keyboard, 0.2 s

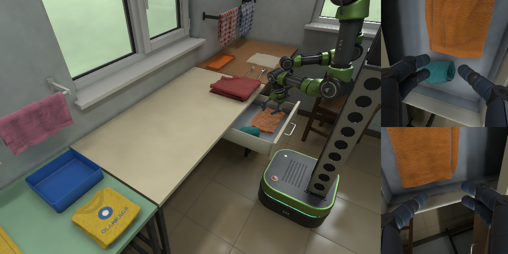R 576 819 1358, -25 95 17, -78 -31 54, 48, tips 0 -33 146, 12 32 147, -12 32 147. L 465 817 1179, -24 95 17, 78 30 -55, 39, tips 0 28 145, 12 -28 147, -12 -28 147. Base. Camera 979, -2 62 78, 100 3 0

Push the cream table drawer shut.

R> d4 r11 w1 i1 j1 z4 thumb 0 -1 0 index 0 1 0 middle 0 2 0 L> d8 r12 s19 i1 x14 thumb 0 -9 -3 index 0 8 -2 middle 0 7 -2
